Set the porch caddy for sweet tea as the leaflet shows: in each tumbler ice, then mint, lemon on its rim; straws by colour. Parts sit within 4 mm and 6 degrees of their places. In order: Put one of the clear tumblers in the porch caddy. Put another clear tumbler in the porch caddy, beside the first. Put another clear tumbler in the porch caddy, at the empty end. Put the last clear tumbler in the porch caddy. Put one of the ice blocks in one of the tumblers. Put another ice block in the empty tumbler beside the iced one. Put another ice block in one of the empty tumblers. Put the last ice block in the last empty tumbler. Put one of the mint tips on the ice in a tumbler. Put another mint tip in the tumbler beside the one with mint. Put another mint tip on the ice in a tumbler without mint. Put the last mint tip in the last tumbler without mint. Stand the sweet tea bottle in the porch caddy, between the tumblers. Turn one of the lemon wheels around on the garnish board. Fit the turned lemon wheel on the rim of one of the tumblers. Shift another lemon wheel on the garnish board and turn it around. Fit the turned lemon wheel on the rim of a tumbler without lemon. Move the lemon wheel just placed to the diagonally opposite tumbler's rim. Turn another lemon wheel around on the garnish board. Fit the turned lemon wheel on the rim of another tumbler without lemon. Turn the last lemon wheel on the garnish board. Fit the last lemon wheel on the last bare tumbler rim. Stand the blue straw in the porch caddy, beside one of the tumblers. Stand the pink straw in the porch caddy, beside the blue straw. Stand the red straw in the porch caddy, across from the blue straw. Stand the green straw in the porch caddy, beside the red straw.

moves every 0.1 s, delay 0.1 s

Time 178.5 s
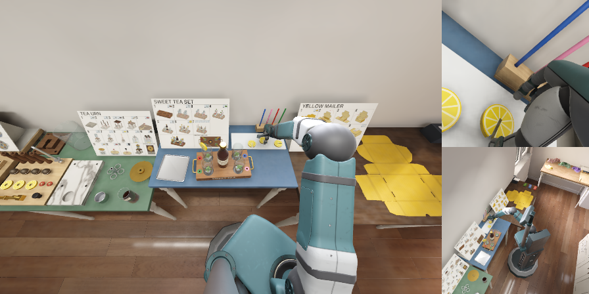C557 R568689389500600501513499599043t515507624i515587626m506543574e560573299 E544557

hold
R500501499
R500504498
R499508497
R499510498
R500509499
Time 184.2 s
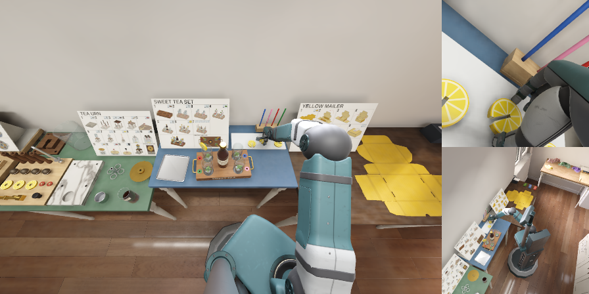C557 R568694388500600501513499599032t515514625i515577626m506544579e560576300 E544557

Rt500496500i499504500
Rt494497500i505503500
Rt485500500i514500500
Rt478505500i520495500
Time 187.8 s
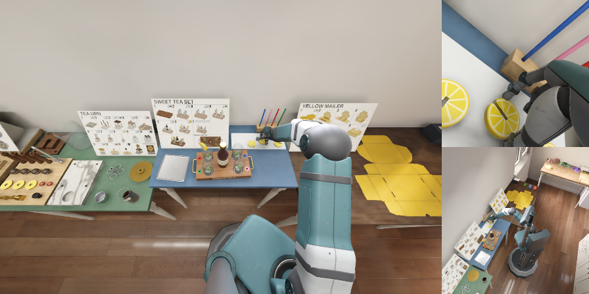C557 R568694388500600502513498599026t500518625i530573626m506545580e560576300 E544557

Ri496499500
Rt502498500i499502500
Rt500496500i501504500
Rt499496500i502504500
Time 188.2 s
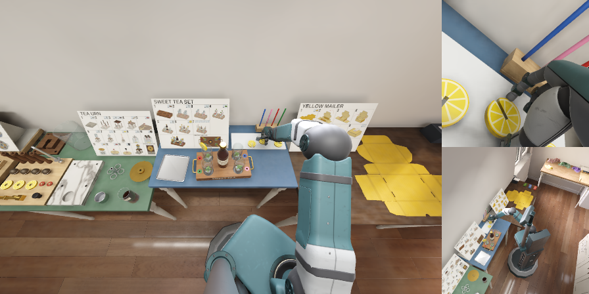C557 R568694388500600501513499599029t504516625i525575626m506545580e560576300 E544557

Rt496498500i505501500
Rt492502500i508498500
Rt490505499i510495500
Rt492506499i507494500
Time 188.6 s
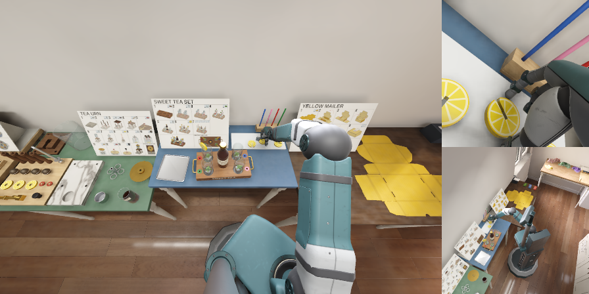C557 R568694388500600501513499599034t500513625i530577626m506545580e560576300 E544557

Rt497506500i503494500
Rt501506501i499494500
Rt503506501i496494500
Rt503504501
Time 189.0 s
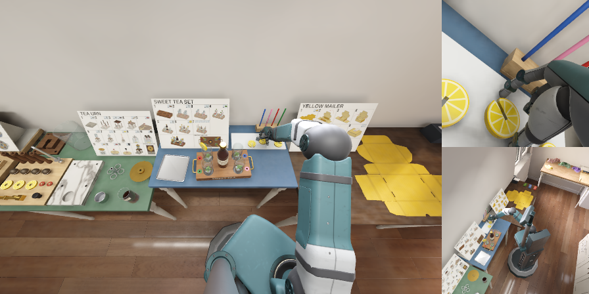C557 R568694388500600501513499599023t493519624i537571626m506545580e560576300 E544557

hold
Rt503502500i498498499
hold
Rt503502500i497499499
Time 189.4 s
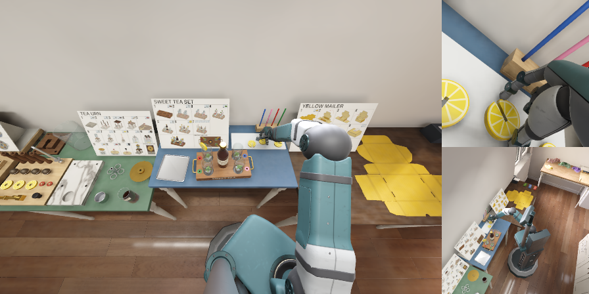C557 R568694388500600502513498599021t494521625i535569626m506545580e560576300 E544557

Rt503501500
Rt504501500
Ri498498500
Ri498498500
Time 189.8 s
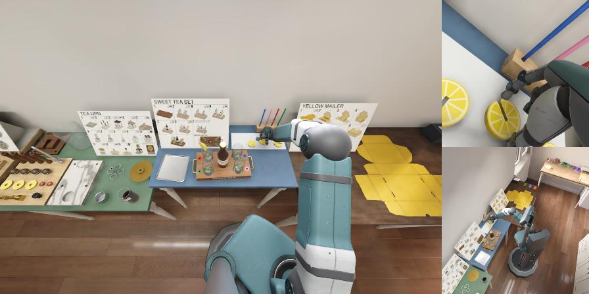C557 R568694388500600501513499599023t496520624i533570626m506545580e560576300 E544557

hold
Rt500500501i500501500
Rt498497500i502503500
Rt498497500i502504500
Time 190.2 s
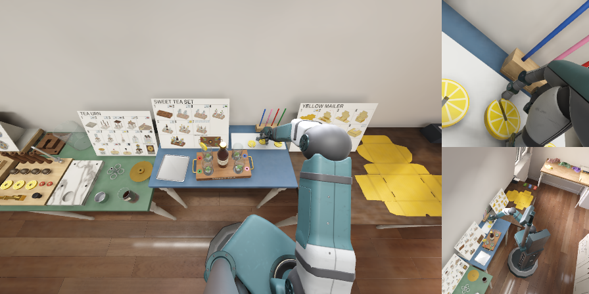C557 R568694388500600501513499599025t497518624i532571626m506545580e560576300 E544557

Rt502495500i498505500
Rt509494500i490506500
Rt516494500i485506500
Rt516496500i485504500
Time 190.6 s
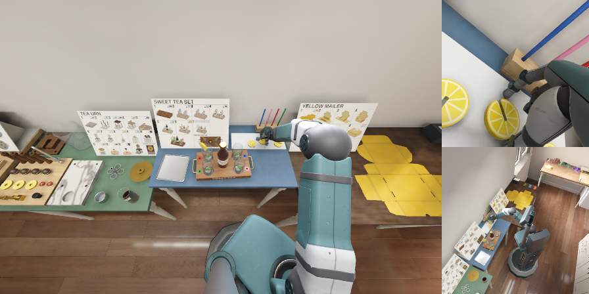C557 R568694388500600501513499599032t499514625i530577626m506545580e560576300 E544557

Rt499501500i501500500m500500499
Rt504501500i497502500m500499496
Rt504500499i497502499m500499495
Rt506499499i496502499
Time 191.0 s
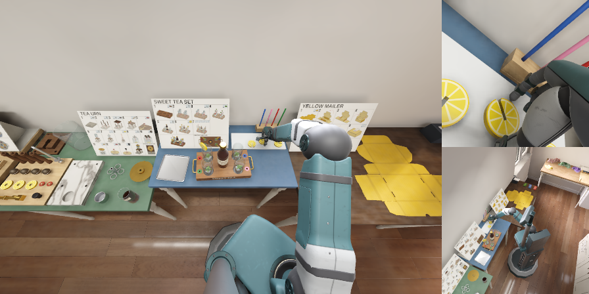C557 R568694388500600501513499599037t508511625i521581626m506544578e560576300 E544557

Rt505499499i497501499
R500497500t502496500i499504500
R500490500
R499487499500499499500
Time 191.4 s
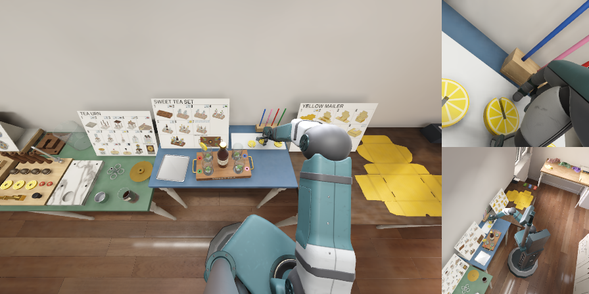C557 R568693388500600501513499599039t516510624i515583625m506544575e560575300 E544557

R498490499500497498500
R497495499500494496500
R496499498499493495500
R496500498499494496500
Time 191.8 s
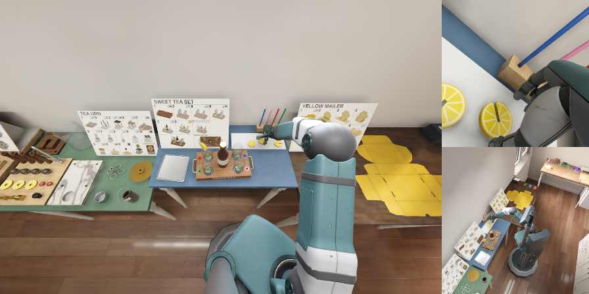C557 R567689388504600501507498600043t515507624i515586625m506544575e559572298 E544557

R498500499500496498500
hold
R500500500500500500500
hold
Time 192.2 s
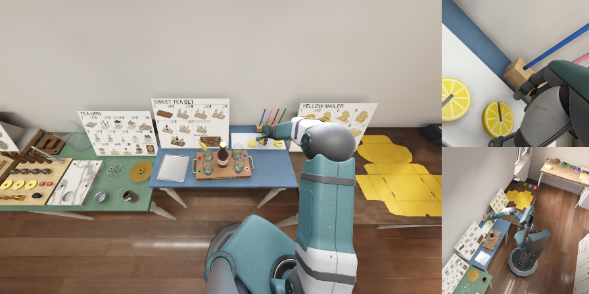C557 R566689387507600501502499600043t515507624i515586625m506544575e559572298 E544557

R500502500
R500506500
R500510500
R499511500
R499508500t500506500i500495500
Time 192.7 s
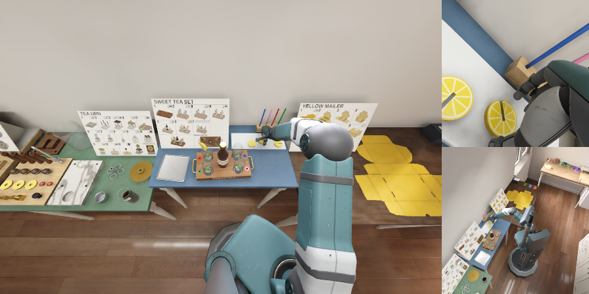C557 R566692387507600501502499600043t515507624i515586625m506544575e559574299 E544557

R500504500
Ri500495500
Rt500504500i500495500
Rt500504500i500495500
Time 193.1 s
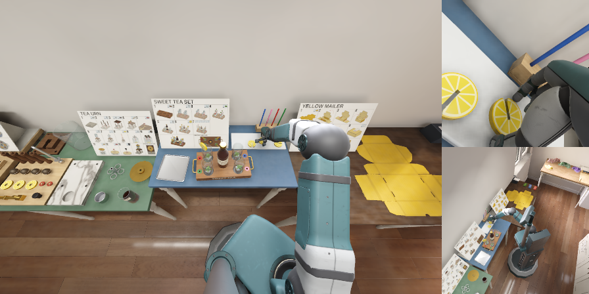C557 R566694387507600501502499600037t515511624i515581625m506544575e559575300 E544557

Ri500495500
Rt500505500i500495500
Ri499500500
Rt500502500i500499500m500500499
R500501500m500500498
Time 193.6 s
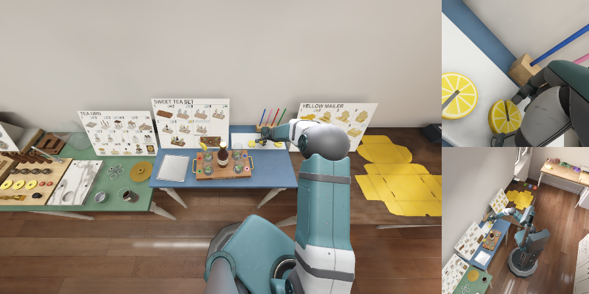C557 R566694387507600501502499600033t515513624i515577625m506544574e559575300 E544557

R500497500t500502500i500497500
R500490500m500500498
R499478499500499499500i500497500
R496466496501497498500t500503500
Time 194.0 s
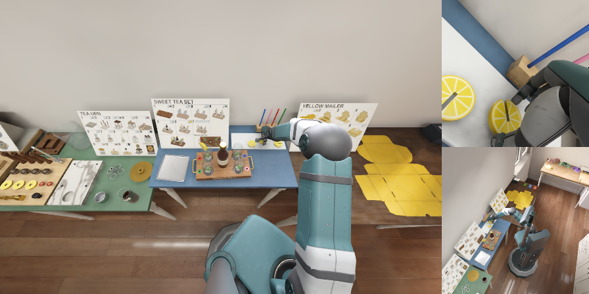C557 R566691387507600501502499600033t515513624i515576626m506544572e559574299 E544557

R489456490501492495500
R480449481502485491500
R472446474503479487500
R466447469504475485500
